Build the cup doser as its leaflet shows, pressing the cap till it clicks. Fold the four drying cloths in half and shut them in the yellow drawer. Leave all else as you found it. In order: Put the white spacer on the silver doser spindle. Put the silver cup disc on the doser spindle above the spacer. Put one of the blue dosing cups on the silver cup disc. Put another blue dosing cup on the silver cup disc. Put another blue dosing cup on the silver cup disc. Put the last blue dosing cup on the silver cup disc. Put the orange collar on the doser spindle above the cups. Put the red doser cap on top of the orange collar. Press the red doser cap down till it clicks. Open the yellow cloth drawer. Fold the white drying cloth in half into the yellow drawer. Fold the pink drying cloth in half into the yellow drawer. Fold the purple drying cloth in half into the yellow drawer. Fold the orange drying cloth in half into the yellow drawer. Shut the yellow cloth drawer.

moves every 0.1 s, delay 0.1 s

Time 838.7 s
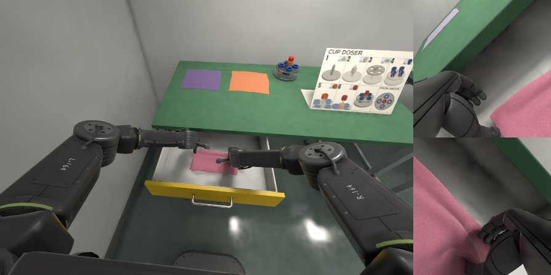C550 R531680364500600502508498600040t513513604i517565605m504565606r489566602l477568592e571586301 L486665373500600500492500400044t513489604i518432605m503433606r490432602l477430592e432580312 E505550

R500503499
hold
R500501499
hold
Rm500500499
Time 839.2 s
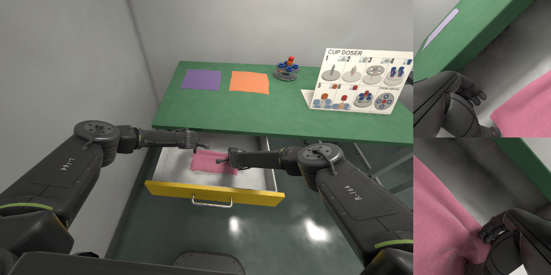C550 R531680365500600502509497600040t512513604i517565605m504565605r489566602l477568592e570587301 L486665373500600500492500400044t513489604i518432605m503433606r490432602l477430592e433580312 E505550

hold
Rt500501501
R500500498
Rm500500501
Rt501501500
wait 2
R500501498500500500500t501495500i500505500m500506500r500505500l500505500
R500500497t501487499i500511500m500513499r500511500l500510499
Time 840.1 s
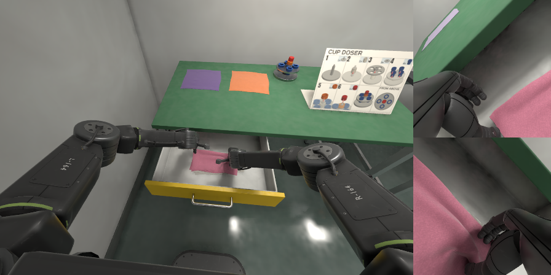C550 R531680364500600502509498600039t512513605i517565605m504565605r489566602l477568592e570587301 L486665373500600500492500400044t513489604i518432605m503433606r490432602l477430592e432580312 E505550

R500500496499500500500t501479499i500515500m500520499r500515500l500513497
R500501495t501478498i500513500m500516499r500512500l500510497
R501501495499500500500t500482497i500512499m500511499
R501501494i500508499m500506500
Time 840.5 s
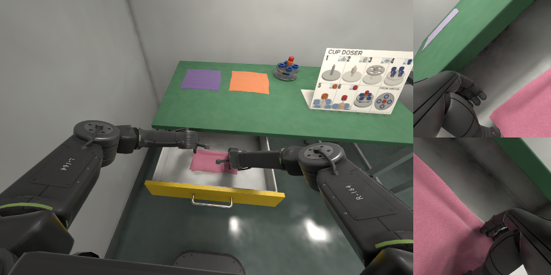C550 R531680364500600501509498600072t513496604i517579606m504582605r489581602l477581589e571587301 L486665373500600500492500400044t513489604i518432605m503433606r490432602l477430592e433580312 E505550

R501500494
R500500494t500503501
R500500495t500514504i500495501m500497501r500497500l500498501
R500500494t500523504i500489502m500493501
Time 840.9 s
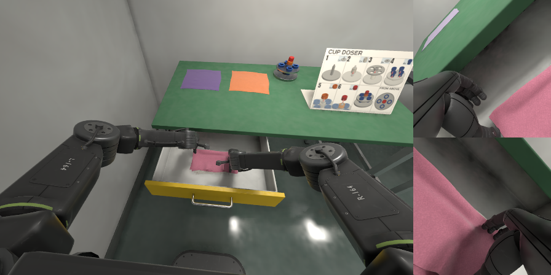C550 R531681362500600501509499600081t513487602i518587605m504589605r489583602l477582589e572587301 L486665373500600500492500400044t513489604i518432605m503433606r490432602l477430592e432580312 E505550

R500500494t500529502i500485502m500490501
R500501494t500523501
R500502495t501513499r500497500l500499501
R500501495t501509497i500487498m500486499r500494500l500496502
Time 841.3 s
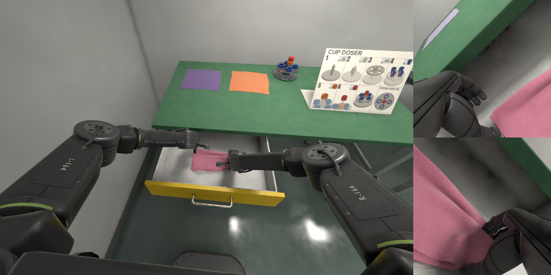C550 R531680361500600501509499600051t513514606i517574607m504580606r489580602l477580590e573587301 L486665373500600500492500400044t513489604i518432605m503433606r490432602l477430592e432580312 E505550

R500501495i500488498r500489500l500491502
Rt500501498i500492498m500491499r500486500l500486501
Rt499499500i500496500m500495500r500487500l500487500
Rt499498500i500498500r500491500
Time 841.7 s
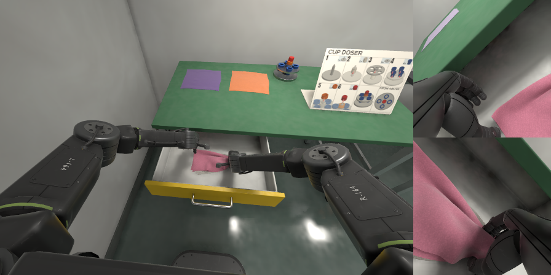C550 R531681360500600501509499600032t514521603i517564605m504568605r489569602l477569593e573587300 L486665373500600500492500400044t513489604i518432605m503433606r490432602l477430592e432580312 E505550

Rt499498501i500499500
Ri500499500r500497500l500498500
hold
Rm500499500r500498500
R500499499500500500500t500499500
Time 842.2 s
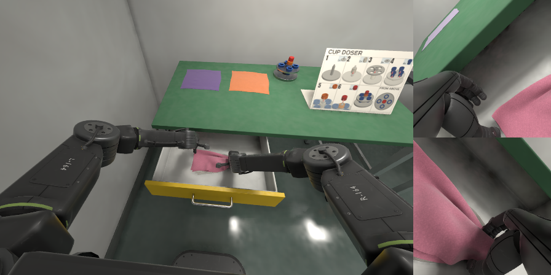C550 R531681359500600501509499600033t512518604i517562605m504565605r489560602l477561592e573587301 L486665373500600500492500400044t513489604i518432605m503433606r490432602l477430592e432580312 E505550

R500500499t500493501i500506501m500505501r500506501l499506500
R500501498t500480501i500517501m500516501r500519502l499516499
Rt500474499i500525499m500523500r500523500l499523496
R501501498499500500500t500479497i500521497m500520499r501521499l500520494
Rt500489498i500515496m500515499r500514498
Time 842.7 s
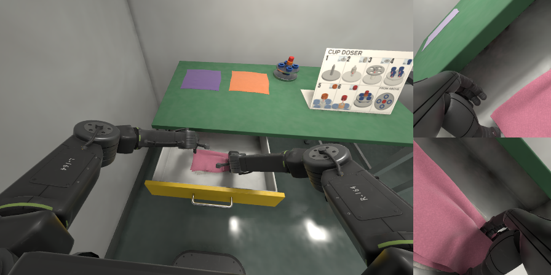C550 R531681359500600502509498600074t512496605i517583606m504583606r489580604l476581590e573587301 L486665373500600500492500400044t513489604i518432605m503433606r490432602l477430592e433580312 E505550

Ri500505498m500509499
Ri500502500r500503499
Ri500498501
Rm500500499
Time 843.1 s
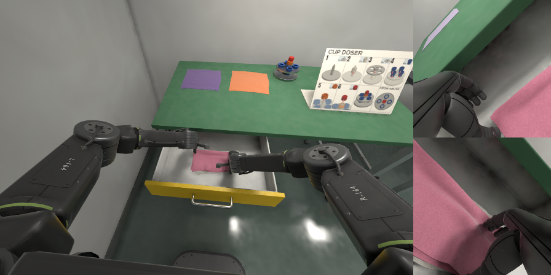C550 R531681359500600501509499600081t512490603i517591604m504595605r489590602l476587586e573587300 L486665373500600500492500400044t513489604i518432605m503433606r490432602l477430592e432580312 E505550

Rm500499500
Rm500498500
Rm500497501
Rm500496501
Rm500496501
Rm500496501
Rm500496501
R500500499
Rm500496501
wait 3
Rm499497501
hold
hold
Rm500497500
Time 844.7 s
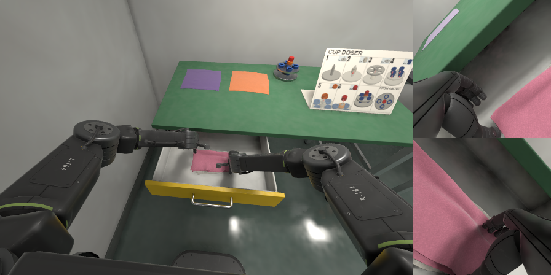C550 R531681359501600501509499600081t512490603i517589604m504589605r490590602l476587586e573587301 L486665373500600500492500400044t513489604i518432605m503433606r490432602l477430592e432580312 E505550

hold
hold
hold
hold
hold
hold
hold
hold
hold
hold
Rm501498501
hold
hold
Rm500498501
hold
hold
hold
hold
hold
hold
hold
Rm500499500
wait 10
R500499499
R500498499
R500496499
R500492499
R500488499
R500483499m500501500
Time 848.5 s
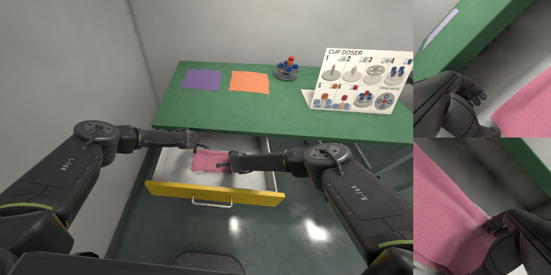C550 R531680359500600501509499600081t512490603i517589604m503589605r490590602l476587586e574586301 L486665373500600500492500400044t513489604i518432605m503433606r490432602l477430592e432580312 E505550

R500479499
R500477499
R500477499
R500480499
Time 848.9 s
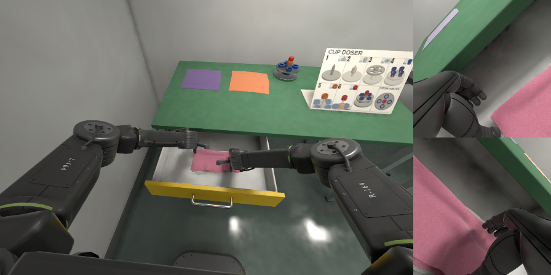C550 R531674359500600501509499600081t512490603i517589604m503590606r490590602l476587586e577582302 L486665373500600500492500400044t513489604i518432605m503433606r490432602l477430592e432580312 E505550

R500482499
hold
hold
R500497499
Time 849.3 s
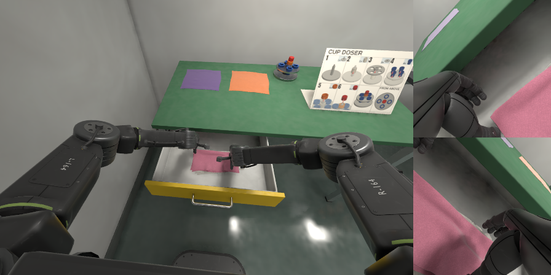C550 R531668359500600501509499600081t512490603i517589604m503590606r490590602l476587586e579578302 L486665373500600500492500400044t513489604i518432605m503433606r490432602l477430592e432580312 E505550

hold
hold
hold
R500492499 L500493498t500505500i500495500m500495500r500495500l500495500
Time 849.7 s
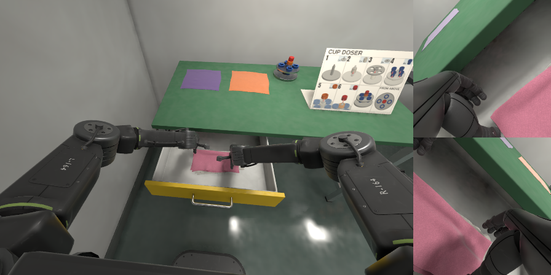C550 R531667359500600501509499600081t512490603i517589604m503590606r490590602l476587586e579577302 L486665373500600500492500400044t513489604i518432605m503433606r490432602l477430592e432580312 E505550

R500484499 L500486497t500511500i500490500m500489500r500490500l500491498
R500473500 L500476497t500515500i500485500m500485500r500487500l500488496
R500465502 L500469496500501500500t500517499i500487500m500483500r500486500l500491496
R502460504 L500464496i500491499r500491500
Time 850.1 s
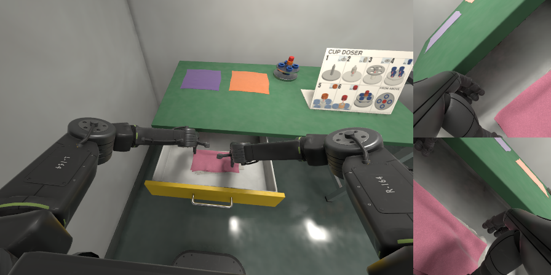C550 R531662359500600501509499600081t512490603i517589604m503590606r490590602l476587586e581575303 L486660373500600500492500400070t513502604i518419606m503419606r490420602l477420590e431578312 E505550

R502457506 L500461497i500494499r500493500l499494497e489476504
R503457509499499500500 L500462498r500496500e492477504
R504459513498499501500 L500463500e493478503
R506462522497500501500 L501465508498500500500r500499500e501479505
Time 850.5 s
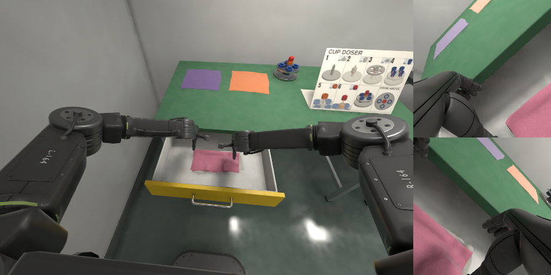C550 R531648362500600500508500600081t512490603i517589604m503590605r490590602l476587586e584566303 L486648372500600500492500400080t513511603i518412605m503411606r489410602l476413586e426570313 E505550

R508467531496500501500 L503467518496500501500
R509476538496500500500 L505474527495500501500
R509486541 L506483532
R508493541 L505492534498500500500
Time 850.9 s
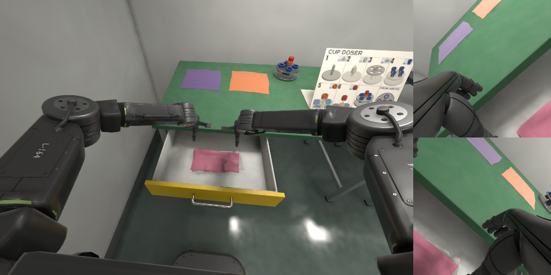C550 R534639372500600496508504600081t512490603i517589604m503590605r490590602l476587586e584559305 L487638378500600496492496400080t513511603i518413605m503411606r489410602l476412586e427564315 E505550

R507497538500500500500 L505497532
R505498532 L504499527
R504499525 L503501521
R502499515 L502501513
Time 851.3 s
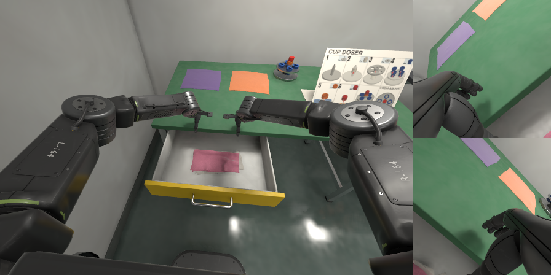C550 R536637384499600494508506600081t512490603i517589604m503590605r490590602l476587586e576561307 L489637389500600494491494401080t513511603i518413605m503411606r489410602l476412586e436565316 E505550

L500500506
hold
hold
hold
hold
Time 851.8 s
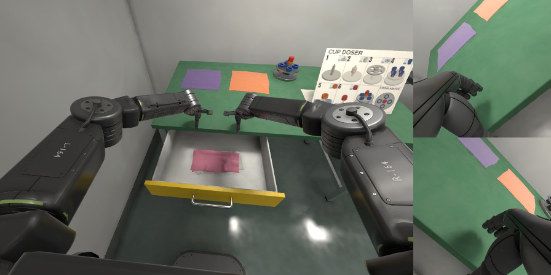C550 R536637388500600495508505600081t512490603i517589604m503590605r490590602l476587586e573562308 L489637391500600495491495401080t513511603i518413605m503411606r489410602l476412586e439566317 E505550

Li499498499m500501500
Li498498499m500514499r500506501l500501500
Li497498499m500538488r500532497l502517506
Li496498499m501547467r501553475l505543499
Lm502533461r502545458l506551476
